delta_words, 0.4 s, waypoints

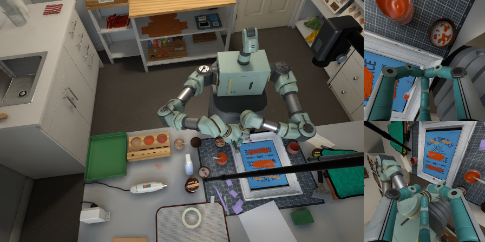R 232 952 492, 63 77 15, -76 56 34, 19, tips 0 -18 147, 15 9 146, -15 9 146. L 258 1205 616, -12 99 1, -82 -11 56, 6, tips 0 10 132, 11 -7 133, -10 -4 132. Base. Camera 1280, -6 84 53, 100 7 0

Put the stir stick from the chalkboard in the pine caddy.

R right 1 tipaway 0 open 1t500500500i500500500m500500500 L right 11 up 38 near 20 tipaway 6 ccw 40 tipleft 8 close 6t500496498i494505496m504501498 B500500500
